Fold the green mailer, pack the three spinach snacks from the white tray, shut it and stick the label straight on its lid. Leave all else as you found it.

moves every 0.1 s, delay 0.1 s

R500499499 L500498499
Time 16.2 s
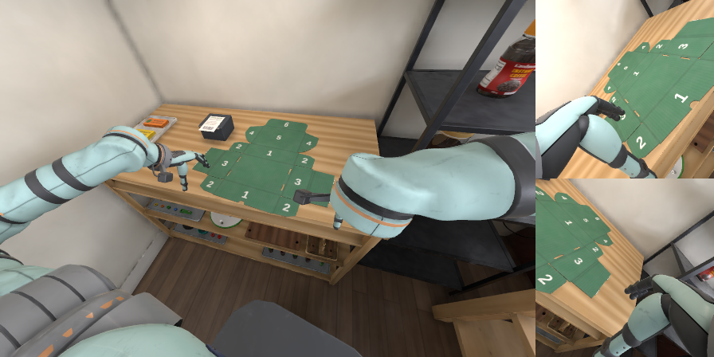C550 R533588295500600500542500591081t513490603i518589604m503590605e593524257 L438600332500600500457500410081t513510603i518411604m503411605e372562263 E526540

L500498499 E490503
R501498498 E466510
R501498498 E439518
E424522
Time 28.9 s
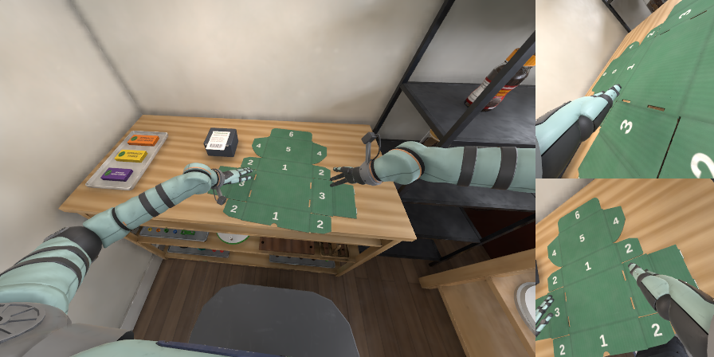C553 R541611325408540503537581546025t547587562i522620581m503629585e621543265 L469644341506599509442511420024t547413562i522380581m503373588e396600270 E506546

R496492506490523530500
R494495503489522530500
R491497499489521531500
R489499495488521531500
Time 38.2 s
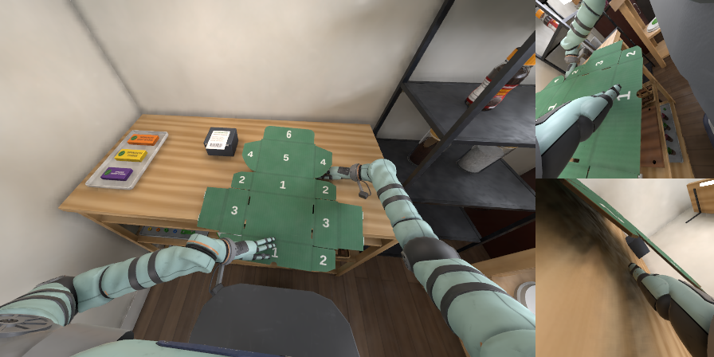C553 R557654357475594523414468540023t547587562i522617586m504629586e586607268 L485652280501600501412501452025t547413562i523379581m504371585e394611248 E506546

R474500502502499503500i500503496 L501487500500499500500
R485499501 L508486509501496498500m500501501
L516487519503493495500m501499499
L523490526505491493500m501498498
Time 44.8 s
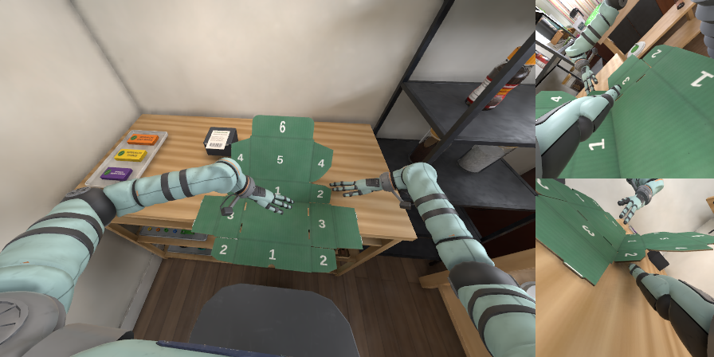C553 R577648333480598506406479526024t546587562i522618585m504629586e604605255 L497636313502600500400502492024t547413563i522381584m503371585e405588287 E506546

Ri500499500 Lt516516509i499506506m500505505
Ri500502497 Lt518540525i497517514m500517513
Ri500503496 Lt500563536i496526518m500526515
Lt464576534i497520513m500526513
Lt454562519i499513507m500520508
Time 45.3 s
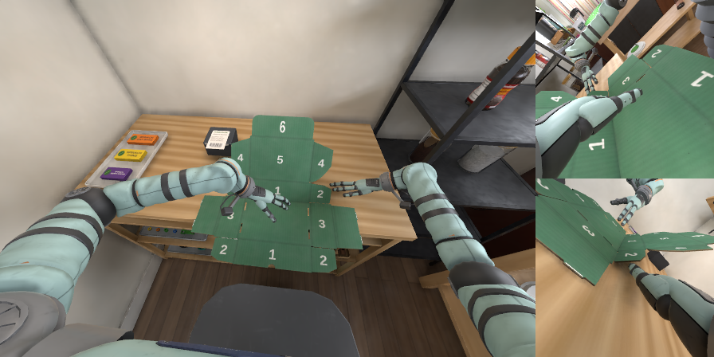C553 R577648333480598506406479526023t546587562i522617585m504629586e604605255 L497636313502600500400502492043t564447585i519396597m503387598e405588287 E506546

Lt463534505i499507503m500514504
Lt483518498i500504502
Ri500499500 Lt491508498
Ri500502497 L499504501t494505498
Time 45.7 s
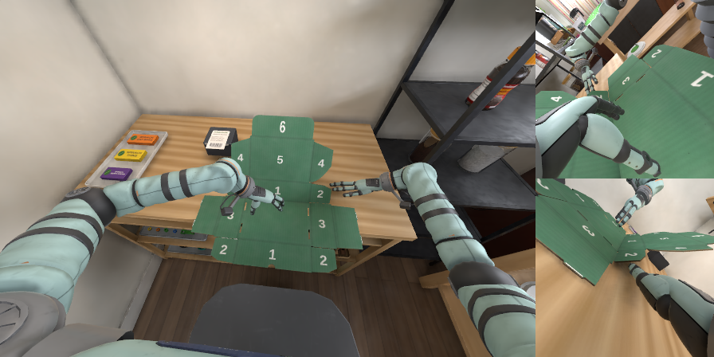C553 R577648333480598506406479526024t546587562i522618584m504629586e604605255 L497636313502600500400502492081t519506605i518410604m504409605e405588287 E506546

L498512505
L498515506
L499514503
R493500496 L499512500
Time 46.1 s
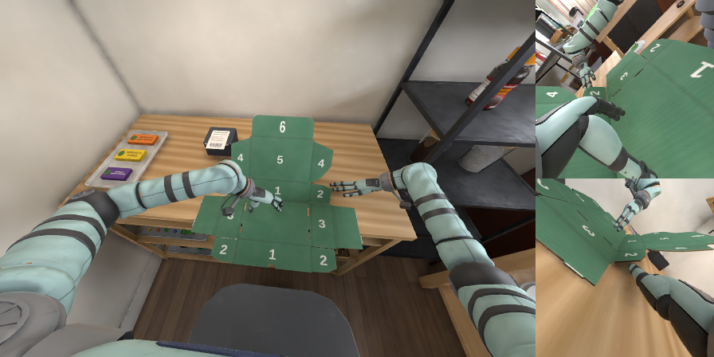C553 R577648333480598506406479526023t546587562i522618585m504629586e604605255 L497639315502600500400502492081t513510603i518412605m504410605e406590287 E506546

R482505491e492510494 L499511499
R477504484 L499508499
R479496477 L499507499
R483489474
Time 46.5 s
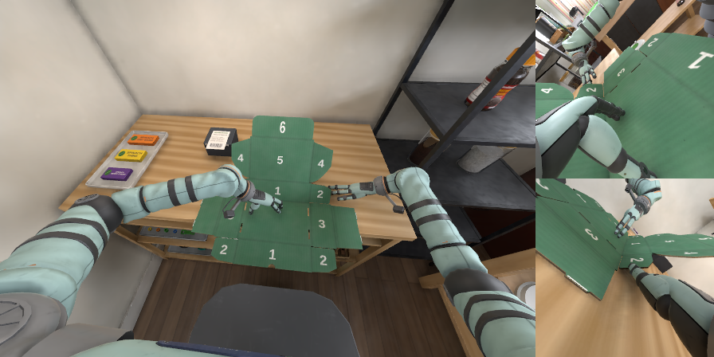C553 R571650330480598506406479526024t546587562i522618585m504629586e602609252 L497644316503600501400503492081t513511603i518412605m503410605e406592286 E506546

R485484475i501503496
R481483479 Lm500500501
R476485484i502503495
R471489490i502504495 Lt500498501
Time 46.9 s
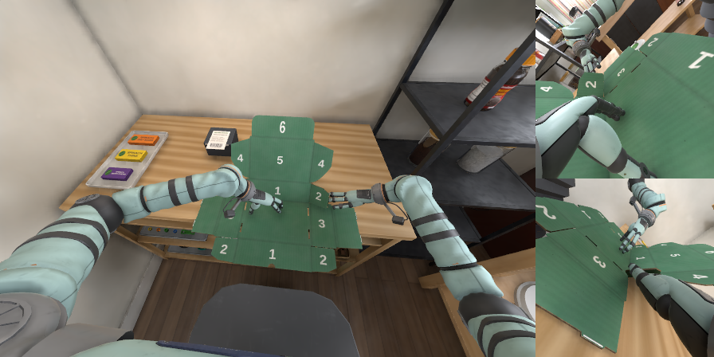C553 R564644320481598506406480527024t546587562i521618585m504629586e605611242 L497644316503600501400503492081t513511603i518412605m504411604e406592286 E506546

R469494497i502503495e489507504 Lm500499502
R471498503i500499500e486508508 Lt500497500
R476501506i500499500m501501498e487506510
R485503506i499499500m501502498 Lt500497500
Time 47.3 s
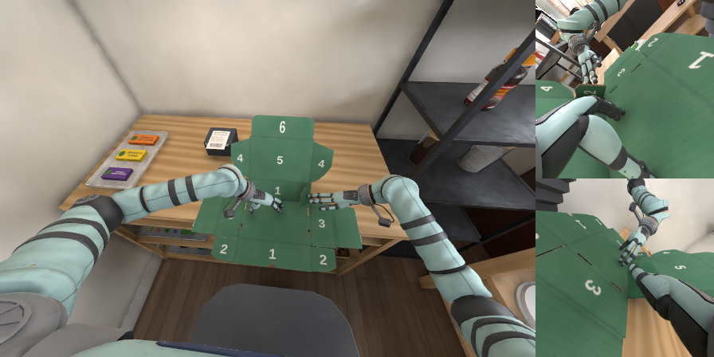C553 R552642317480598506406479526024t546587562i523619583m503628587e602614243 L497644316503600501400504492081t513511603i518412605m504411605e406593286 E506546

R494501503i500503496 Lt501495502
R506498498i500504495m500501499 Lt500494502m499500501
R519495493m499501498 Lt500493502
R529494486m499500499 Lt500492502
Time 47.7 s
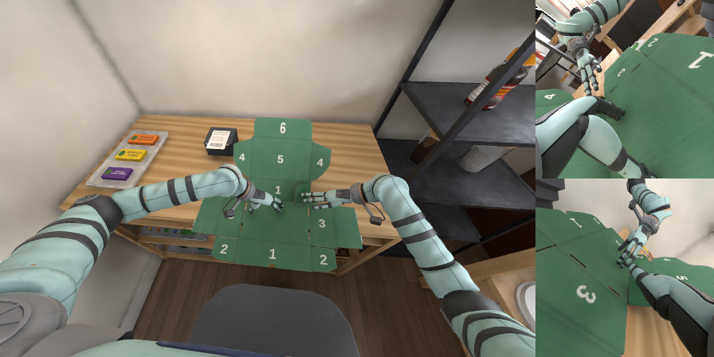C553 R548642319480598506406479526024t546587562i522617585m505630585e601614244 L497644316504600501400504492081t513511603i518412605m504410605e407592286 E506546

R534495479499501500500
R534499467499503500500e518496461 Lt500494501
R529505452500505500500i500499500m500501498e512500443
R522509442500506500500i500502497e507499432 Lt500496500
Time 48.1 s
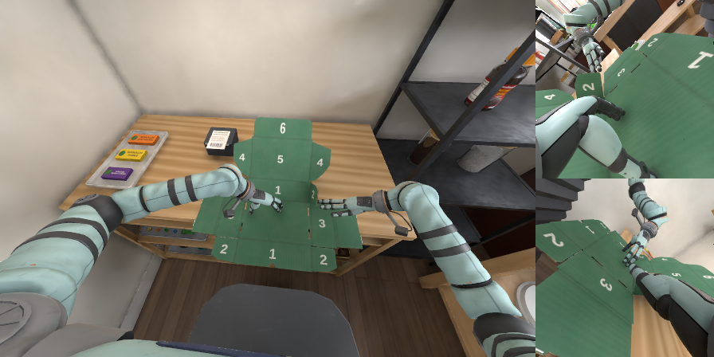C553 R562641309480598506406479528023t546587562i522618585m504628587e609612232 L497644316503600501400503492081t513510603i518412605m504410605e406592286 E506546

R516510437499507500500m500502497e500497427 Lt500496500
R508511436499508500500 Lm499501500
R500511436499509500500
R493510436499510500500e469490425
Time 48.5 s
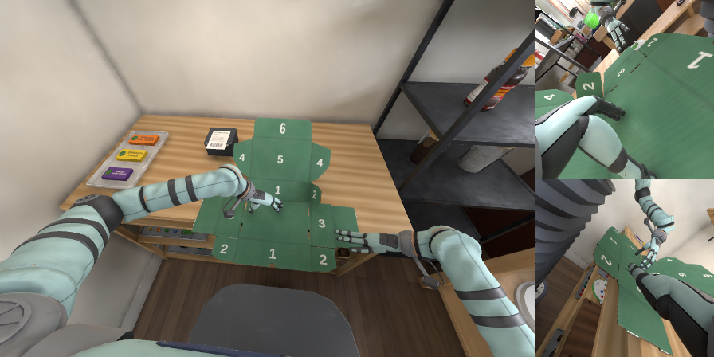C553 R570646283481598509410479538023t546587562i522618585m504627588e609611201 L497644317503600501400503492081t513510602i518412605m503410605e407592287 E506546

R488511438500510500500e458487428
R479516449500508500500e452489442
R466522465499507500500e447498462
R462522479499505500500e450503478 Lm500502502
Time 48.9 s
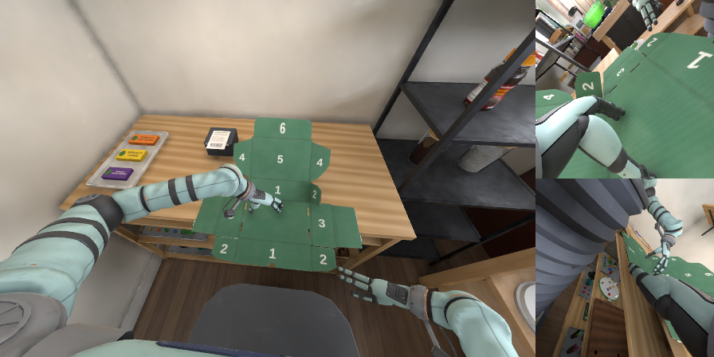C553 R566650259482598512416479550023t546587562i522618585m504627588e592606170 L497644317503600501400503492081t512510602i518412605m503410605e407592287 E506546

R466518488499504500500
R478512494
R491505498 Lt501496501
R499501500500500501500
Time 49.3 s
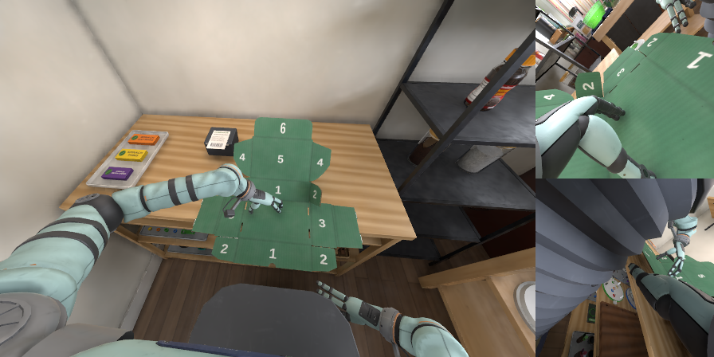C553 R551660250484598512420479557023t546587562i522618585m504627588e574607163 L497644317503600501400503492081t512510602i518412605m503409605e407592287 E506546

Lm500503502
Lm500503501
hold
R500499501i500499500 Lm500503501
Ri501502497
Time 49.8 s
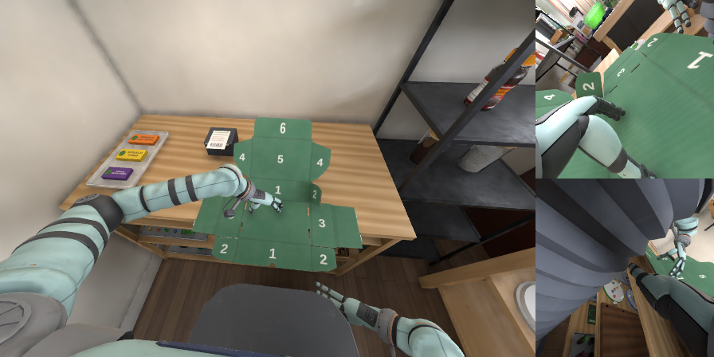C553 R550660249483598512420479557023t546587562i522618585m504627588e574607163 L497644317503600501400503492081t513510602i518412605m503410605e407592287 E506546

hold
hold
Ri500503496 Lt502496501
hold
hold
Lm500504502
hold
hold
Lm500504501
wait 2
R488500503500501500500
R476502506500503500500
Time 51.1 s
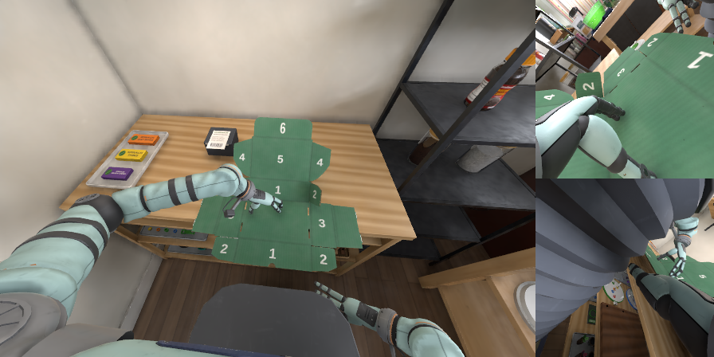C553 R550660249483598512420479557023t546587562i522618585m504627588e574607163 L497644317503600501400503492081t513511602i518412605m503410605e407592287 E506546

R467503508500504500500i500499500e477506503
R463503510500504500500i500502497e485506505
R468501516500503500500e496510512
R476499521e506515519
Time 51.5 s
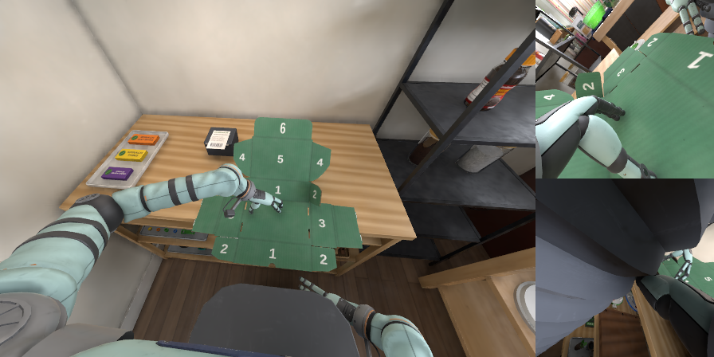C553 R537662253484598513423479561022t546587562i522617586m504628588e566609164 L497644317503600501400503492081t513510602i518412605m503410605e407592287 E506546

R484492523e516516523
R491485522500498500500e518516524
R498476518500494500500e517513523
R503469515500492501500m499502497e521512526 Lm500505502
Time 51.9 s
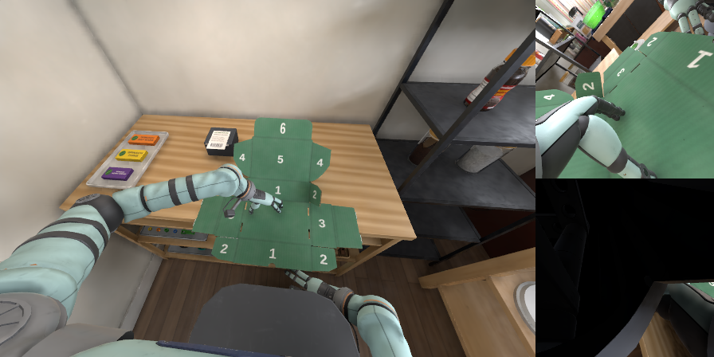C553 R529659262484598513423479561023t546587562i522618585m505627588e570616173 L497644317503600501400503492081t513510602i518412605m503410605e407592287 E506546

R506469519500489501500e529514536
R507474525500486500500e534515548
R507479530499487500500m498504494e532512554
R507484532499490501500m498504494
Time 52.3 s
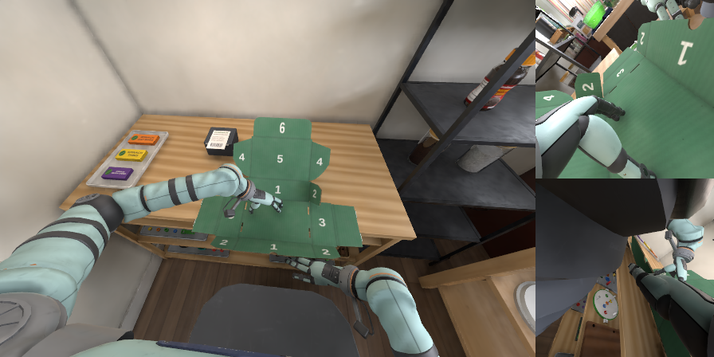C553 R530647270482598511414479547022t547587562i522618585m505626590e582622189 L497644317503600501400503492081t513510603i518412605m503410605e407592287 E506546

R505491532m497504493 Lm502505501
R504497531m495505492
R503501526m495506491
R502503521500501500500m494505491e496504517
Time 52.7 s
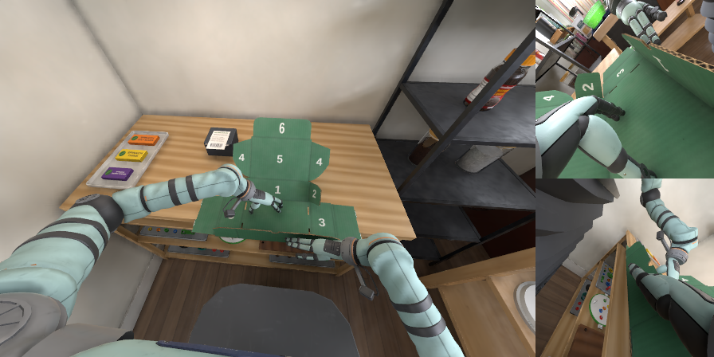C553 R532644281481598509410479538022t546587562i522618585m510625590e589624208 L497644317503600501400503492081t513510602i518412605m503410605e407592287 E506546

R501502513i501500500m489505491
R501500503i500503497m487503492 Lm502506502
R500496490m487504492
R499494478m490501498
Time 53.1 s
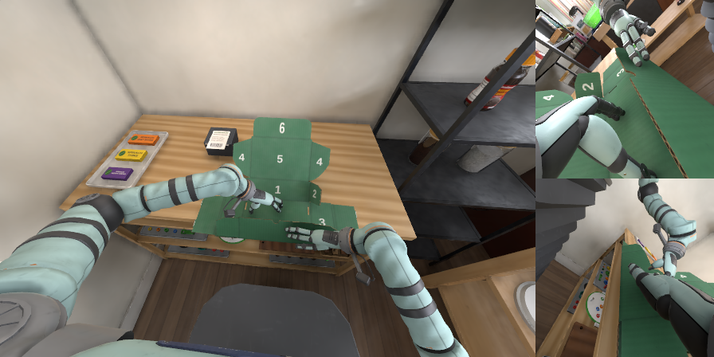C553 R533645287481598509410479538024t546587562i522618585m507630581e589625213 L497644317503600501400503491081t513510603i518412605m503410605e407592287 E506546

R501499469499500500500i500502497m492500501e499495467 Lt500496501
R506507465499499500500i501502497m495498503e500492460
R521511472499496500500m496497504e512487468
R535512483499492500500i500502498m500498504e526483483
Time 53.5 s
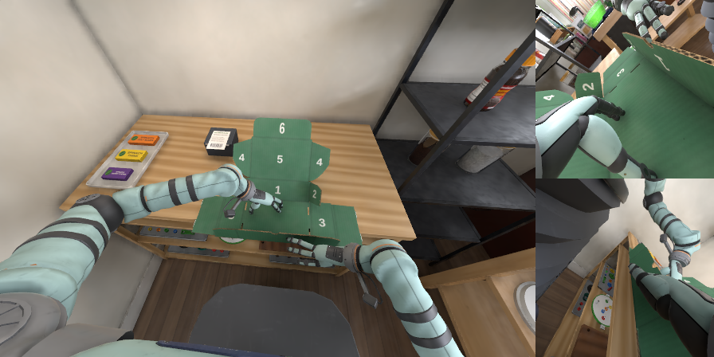C553 R533645275481598509410479537026t546587562i522620583m498631579e589623200 L497644317503600501400503491081t514510603i518412605m503410605e407592287 E506546

R544508492500489500500m505499504e535480496
R547503497500488500500i500502498m507499504e536480504
R541499499499490500500i500502498e529483507
R531498500499492500500 Lm502506502
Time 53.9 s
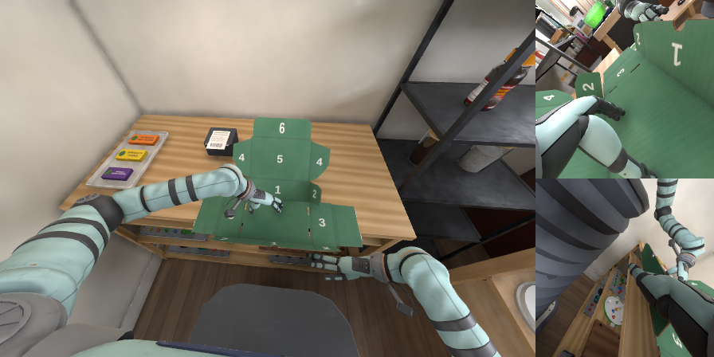C553 R549649271480598506406479525026t546587562i522621581m500630583e603615196 L497644317503600501400503491081t513510603i518412605m503410605e407592287 E506546

R516499500500495500500
Ri500499501
R500499500
Ri500498502 Lt499495500
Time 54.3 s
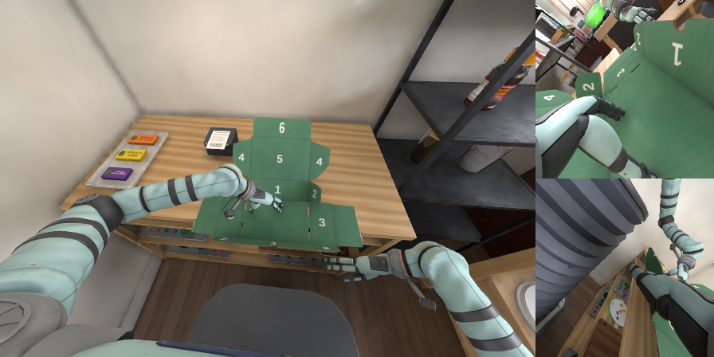C553 R560649270479598504404479515026t546587562i522622580m503629586e608611198 L497644317503600501400503491081t513510603i518412605m503410605e406592287 E506546

Ri500499501
hold
R500500500
Lt499496501m502507501
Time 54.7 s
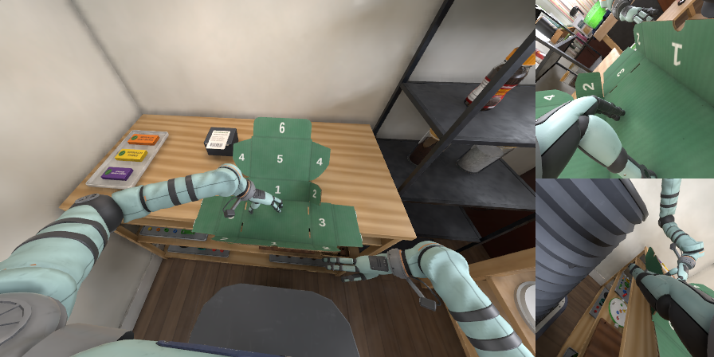C553 R560649271479598504403479516025t546587562i522620582m503629586e608611198 L497644317503600501400503491081t513510602i518412605m503409605e407592287 E506546

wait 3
Lm502507502
hold
hold
R506500510500498500500
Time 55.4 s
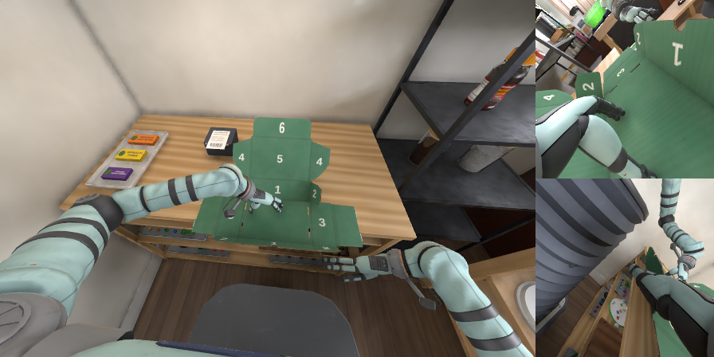C553 R560649271479598504404479516025t546587562i522620582m503629586e608611198 L497644317503600501400503491081t513511602i518412605m503410605e407592287 E506546

R512501521500497500500 Lt498495501
R510496528500498500500
R504489530
R496487529498499500500e503501534
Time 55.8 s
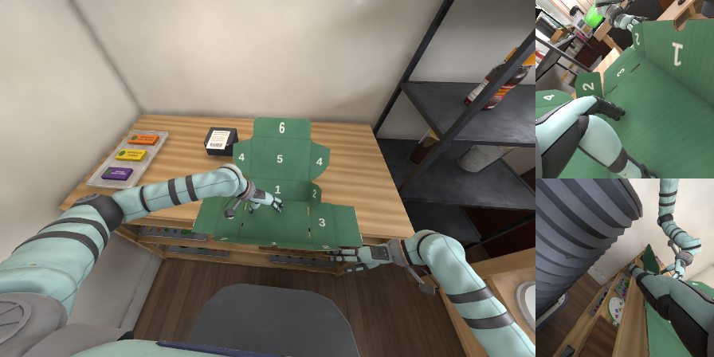C553 R563649278479598503403479513025t546587562i522620582m504629586e611611207 L497644317503600501400503491081t513510602i518412605m503410605e406592287 E506546

R488487527495499500500
R480489523487498502500
R475492517478496503500m497502498
R473495510472495504500
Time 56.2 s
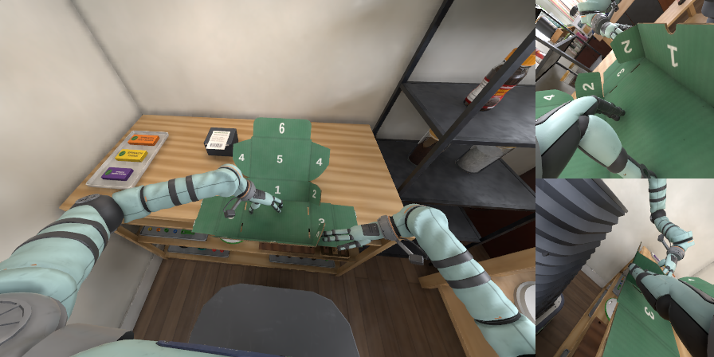C553 R560645289479598496403479512024t546587562i522620582m506628587e612610225 L497644317503600501400503491081t513510602i518412605m503410605e406592287 E506546

R474498503472494504500m497502498
R478500498477495503500m498501498
R482501495483497502500
R489500496490498501500m500500499
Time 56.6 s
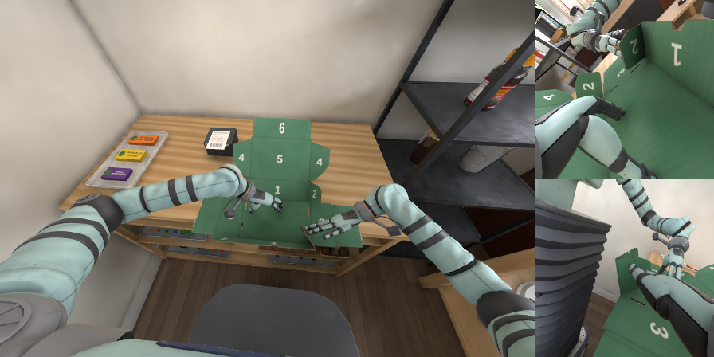C553 R547643290476585453403479512025t546587562i522620582m502630585e610607244 L497644316503600501400503491081t513510602i518412605m504410605e407592286 E506546

R497499499498500500500m500501498
R507498501509502499500
R515497503519504498500m501502496e507505476
R521497504527506496500m501502496 Lm501508502
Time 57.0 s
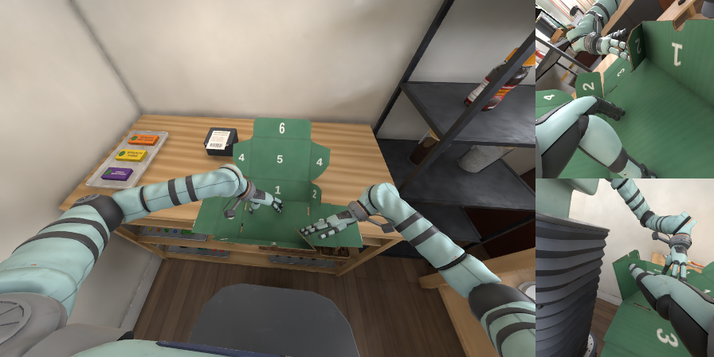C553 R546643289476583450403479513024t546587562i522620582m502627588e609607245 L497644316503600501400503491081t513510602i518412605m504410605e407592286 E506546

R526497503530508496500m501502495
R532495496520512497500 Lt497495500
R535495487504516499500m501502496
R530495480488518502500m500500501e513488467
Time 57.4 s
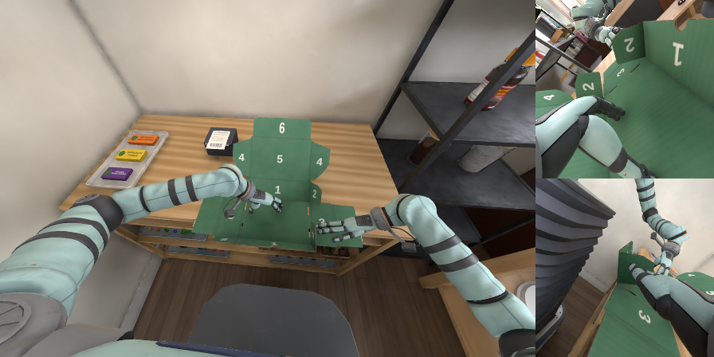C553 R558642291476596487404478518025t546587562i522620582m503629585e614608227 L497644316503600501400503491081t513510602i518412605m503410605e406592287 E506546

R523494476477520505500m500498504e514484474
R518493476474522508500m500499502e513483475 Lt498496501
R514493477476523510500e509486472 Lm502508502
R509494480479525512500
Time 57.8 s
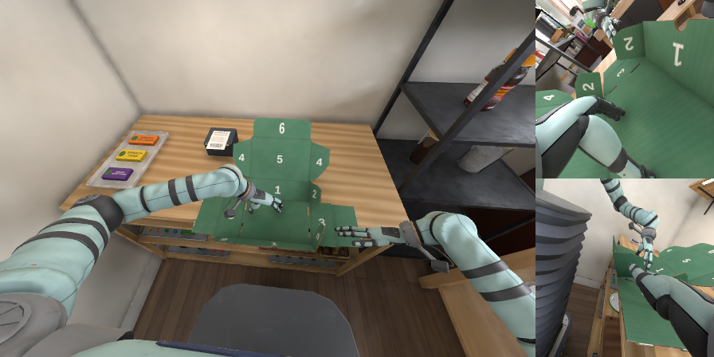C553 R568640283466590474414482547025t546587562i522620582m503629586e620602214 L497644317503600501400503491081t512509602i518412605m503410605e407592287 E506546

R504495483481528512500
R500493485483529512500 Lt499496501
R499492487485528512500
R499493491487524511500
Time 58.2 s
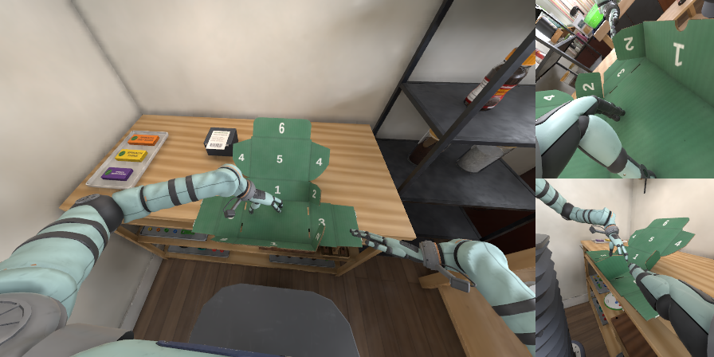C553 R570636274435570468448491585025t546587562i522620582m503629585e619598198 L497644317503600501400503491081t512510602i518412605m503411605e406592287 E506546

R498493494489518509500
R498495498494510505500
hold
Lm503507502
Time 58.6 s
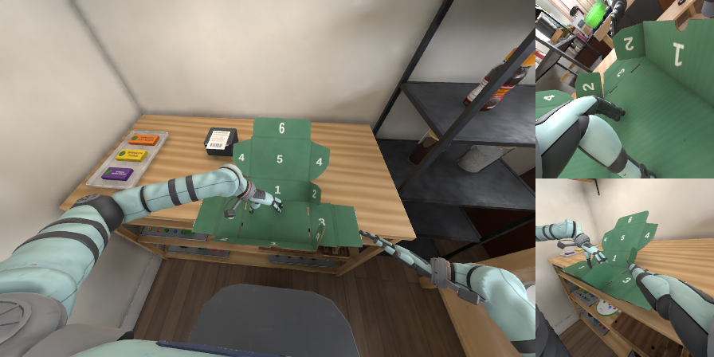C553 R570634271420556479475500597025t546587562i522620582m503629585e617596187 L497644317503600501400503491081t512510603i518412605m503411605e406592287 E506546

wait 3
Lm502506502
hold
Rt508495503i500497504m500498502 Lt499496500
Rt519475516i498488512m500490509 Lm502506501
Rt513450531i497478518m500480515
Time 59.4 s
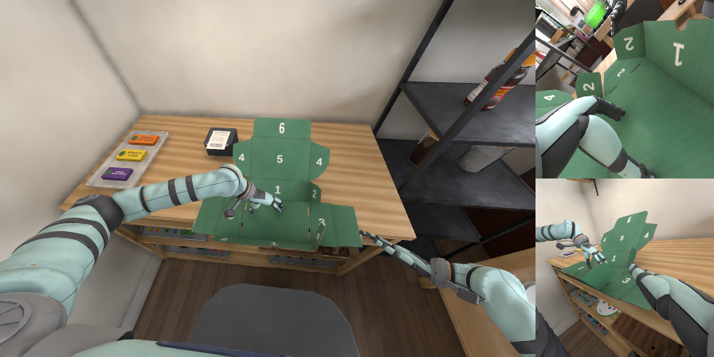C553 R570634271420556479475500597026t548586563i522620582m503629586e617596187 L497644317503600501400503491081t513509603i518412605m504411606e406592287 E506546

Rt487429538i496478516m500471515
Rt455426527i497480511m500471511
Rt453447512 Lt500497501
Rt471471500m500491502
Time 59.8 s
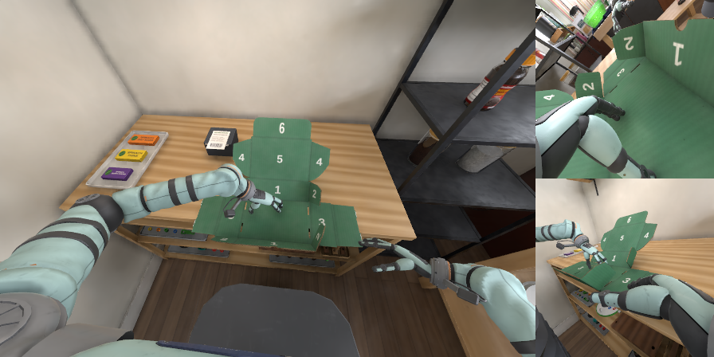C553 R570634271420556479475500597066t546519603i518596601m504599603e617596187 L497644317503600501400503491081t513509602i518412605m504410605e406592287 E506546

Rt490488497i500498501
Rt494495498
hold
Rt496499500
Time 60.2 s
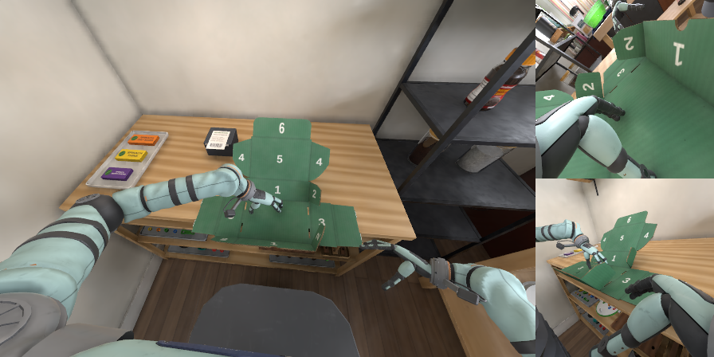C553 R570634271420556479475500597081t517490603i518590604m504590605e617596187 L497644317503600501400503491081t513510602i518412605m504411605e406592287 E506546

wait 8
Lm502505502
hold
hold
hold
hold
hold
R498512493499508503500
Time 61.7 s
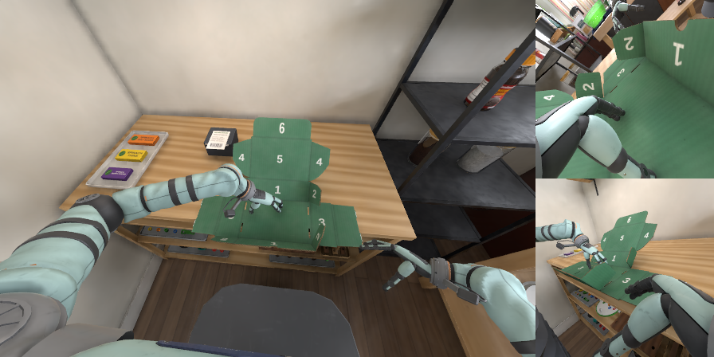C553 R570634271420556479475500597081t513489603i518589604m504590605e617596187 L497644317503600501400503491081t513509603i518412605m504410605e407592287 E506546

R497526487499515506500
R497532489499513505500
R498534496499506502500
R500529505500502500500
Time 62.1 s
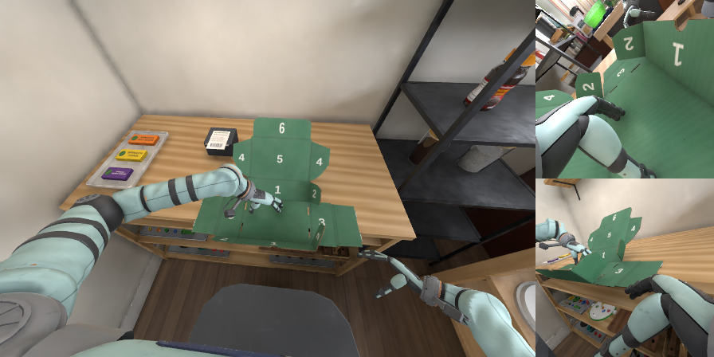C553 R569645268414550492491500600081t513489603i518589604m504590605e608601180 L497644317503600501400503491081t512509603i518412605m503410605e407592287 E506546

R501521513
R502511519e498513518
R502501522
R501493520
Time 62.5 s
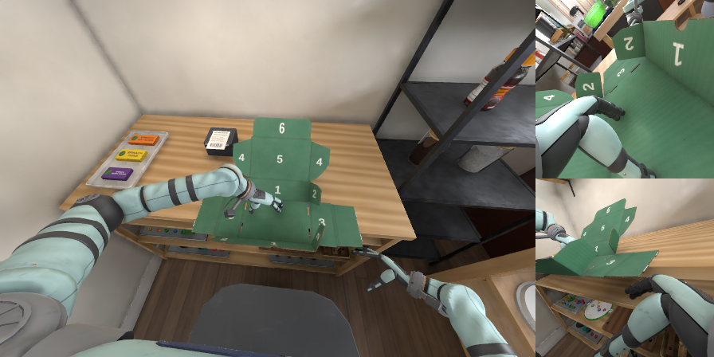C553 R569653273414550492491500600081t513489603i518589604m504590605e604608185 L497644317503600501400503491081t513509603i518412605m503410605e407592287 E506546

R500487515 Lm502505501
R499480508
R496474504
R492473506500500502500
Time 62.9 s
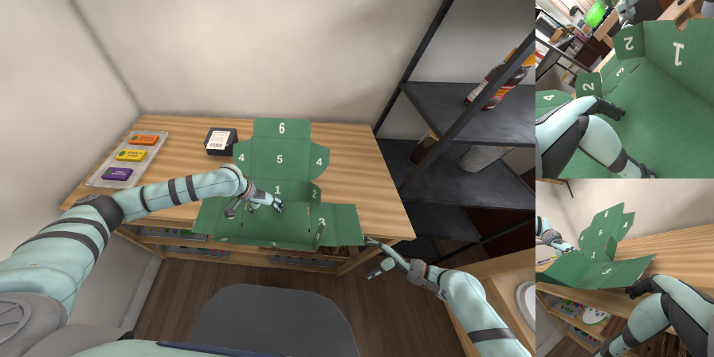C553 R569647279414551492491500600081t513489603i518589604m504590605e607608190 L497644317503600501400503491081t513509603i518412605m504410605e406592287 E506546

R488475511500499504500
R483480523499498507500
R479485535499497510500
R480491544499496510500
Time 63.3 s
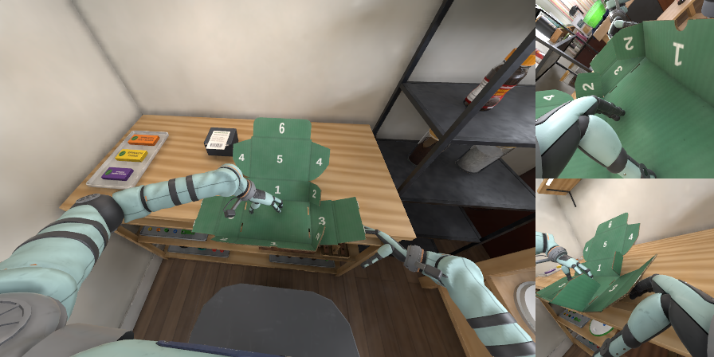C553 R563637287410543490489501599081t513489603i517588604m504590605e611607195 L497644317503600501400503491081t513509603i518412605m503410605e407592287 E506546

R482495549499497509500
R484499551498497506500
R486501552497497503500i502502499
R488503553497497501500
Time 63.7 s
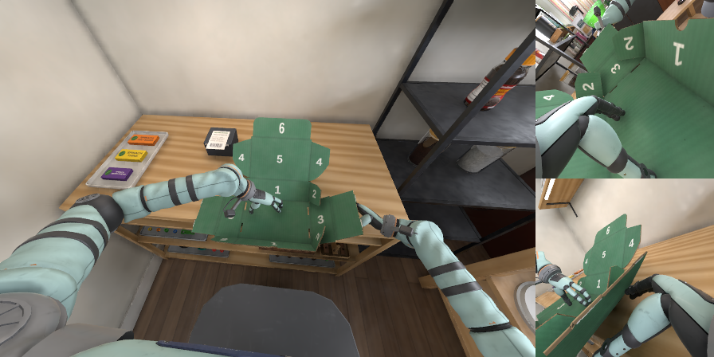C553 R555636308407532483483502599081t513489603i517588605m504590605e609613218 L497644317503600501400503491081t513509603i518412605m504411605e406592287 E506546

R487505551496497499500
R482504541496496498500
R475502529496495498500i499500500
R470500517495494498500t502502501
